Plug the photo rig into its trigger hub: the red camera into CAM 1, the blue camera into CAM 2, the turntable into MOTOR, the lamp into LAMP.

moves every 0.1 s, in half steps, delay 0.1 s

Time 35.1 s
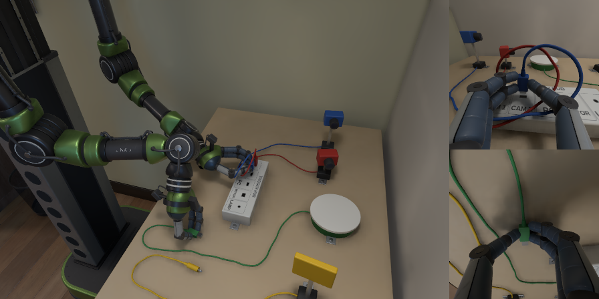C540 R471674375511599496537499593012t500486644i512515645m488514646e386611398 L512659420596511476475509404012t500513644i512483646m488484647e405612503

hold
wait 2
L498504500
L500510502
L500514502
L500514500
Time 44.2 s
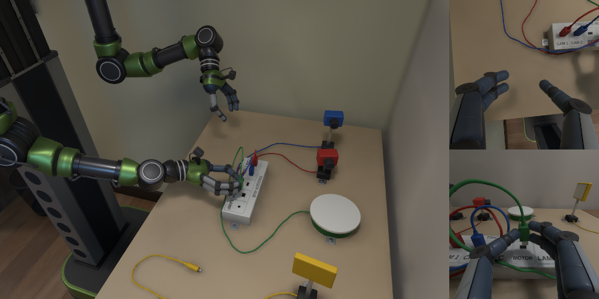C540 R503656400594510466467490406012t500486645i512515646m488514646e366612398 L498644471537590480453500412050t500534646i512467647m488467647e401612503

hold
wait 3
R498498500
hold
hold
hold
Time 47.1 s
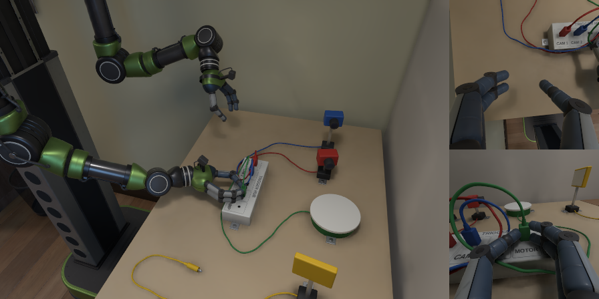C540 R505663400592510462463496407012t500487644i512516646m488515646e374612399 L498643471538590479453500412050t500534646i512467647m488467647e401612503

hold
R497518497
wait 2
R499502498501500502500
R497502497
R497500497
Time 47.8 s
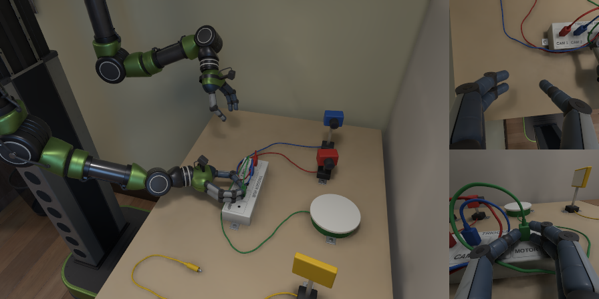C540 R505663400592510462463496407012t500487644i512516646m488515646e374612399 L498643471538590479453500412050t500534646i512467647m488467647e401612503

R497498497
hold
R496498499
hold
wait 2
R496496499
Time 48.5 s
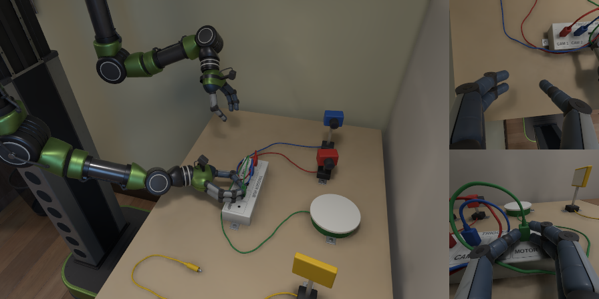C540 R505663400592511462463497407012t500486644i512516646m488515646e373612399 L498644471537590479453500412050t500534646i512467647m488467647e401612503

hold
hold
hold
hold
R498498500
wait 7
Rt500523488m500480491
Rt500516492i500486494m500486494
Rt500502499i500497499m500498499
Rt500493501i500504500m500505500
Rt500492501i500505500m500506500
Rt500492501i500505500m500506500
Rt500494501i500503500
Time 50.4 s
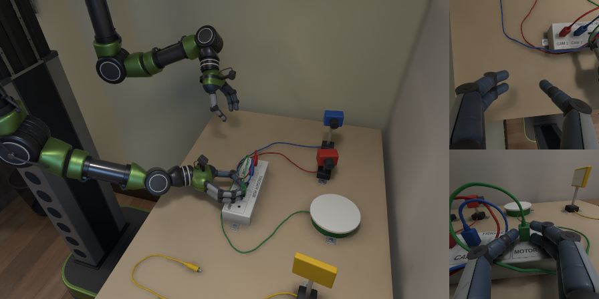C540 R505663400592511462463497407020t500481645i512518646m488518646e373612399 L498643471537590479453500412050t500534646i512467647m488467647e401612503

Ri500501500m500501500
R494498500498498501500t500498501
R471494499491490504500
R450488495483480508500
R434488492477470511500t500502500
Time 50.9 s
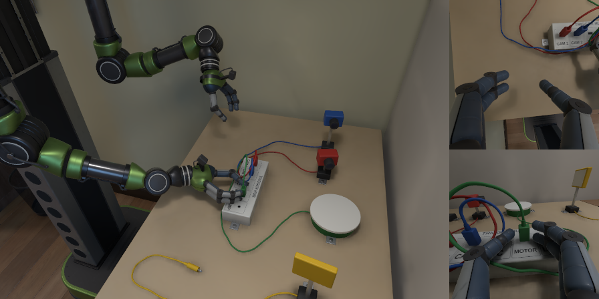C540 R504663400593511464464495407029t500476646i512521646m488521646e371612399 L498644471537590479453500412050t500534646i512467647m488467647e401612503

R431488489472466514500
R431492487469464515500t500503499
R434494485467462516500
R437494482467462516500
R439494480467462516500
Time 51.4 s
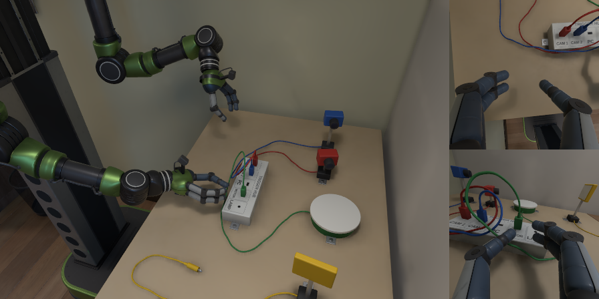C540 R491660399598513484487475404026t500478645i512521646m488521646e357611400 L498643471537590479453500412050t500534646i512467647m488467647e401612503

R443494479469464515500
R450494479472468513500
R465496485479478509500
hold
hold
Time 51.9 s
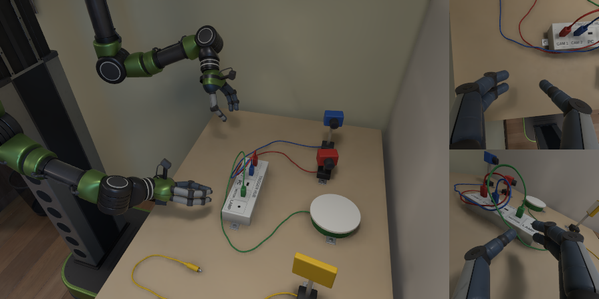C540 R481659395598522504513456411026t500479645i512521646m488521646e352610405 L498644471537590479453500412050t500534646i512467647m488467647e401612503

hold
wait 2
Rt500496501i500503501m500503501
Rt500483504i500517504m500517504
Rt500467505i500531504m500533504
Rt500457501i500545500m500540501
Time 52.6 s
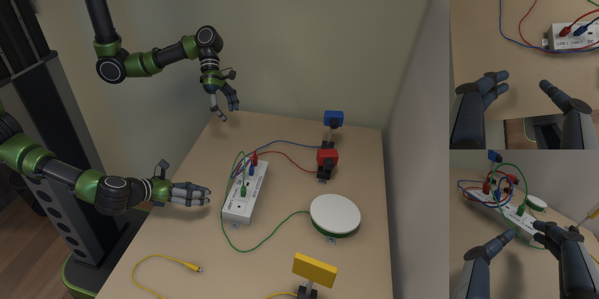C540 R480659395597522505515454412034t500474647i512525648m488525648e352610405 L498644471537590479453500412050t500534646i512467647m488467647e401612503

Rt500462496m500537496
Rt500476495i500525495m500525495
Ri500511497
hold
Rt500499500i500501500m500500499
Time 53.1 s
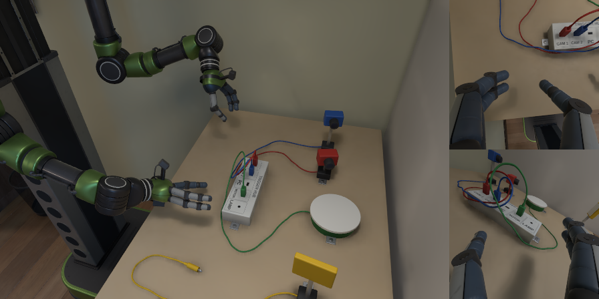C540 R480659395597522505515454412126t500426646i512572647m488572647e352610405 L498644471537590479453500412050t500534646i512467647m488467647e401612503

R491498496496492501500t500509500i500491500m500490500
R479498486486480505500t500512500i500488500m500487500
R467496477477470509500i500490499m500488500
R460496471470466511500t500510499i500490499m500488500
R460496469468464511500t500511500i500489500m500488500
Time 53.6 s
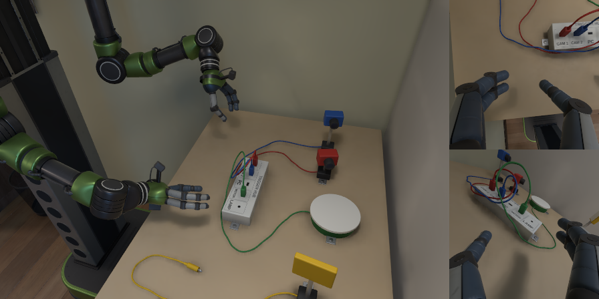C540 R477659393596526514526448419107t500437646i512561647m488560647e353611406 L498644471537590479453500412050t500534646i512467647m488467647e401612503

R463496466467464510500t500511500i500488500m500488500
R466496464467464510500t500512500i500488500m500488498
R468496463465464510500t500511498i500488496m500488493
R472496462464464512500t500511493i500488491m500487488
R475498461464464512500t500512487i500487485m500488486
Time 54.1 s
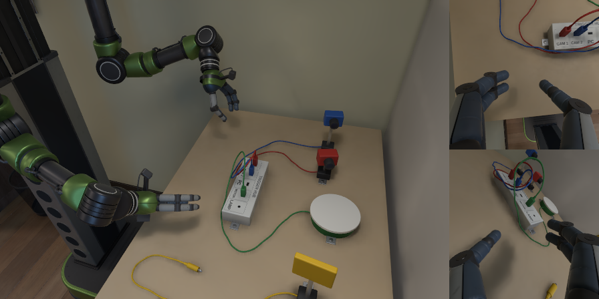C540 R470659386588537530547433442071t500454645i512543645m488540643e358611406 L498644471537590479453500412050t500534646i512467647m488467647e401612503

R479498460464466512500t500512486i500489487m500489490
R482498458465466510500t500512490i500489492m500490495
R486498457465466510500t500511495i500490498m500490499
R488500458463466509500t500510499i500493500m500495500
R490500458462466511500t500506500i500495500m500495500
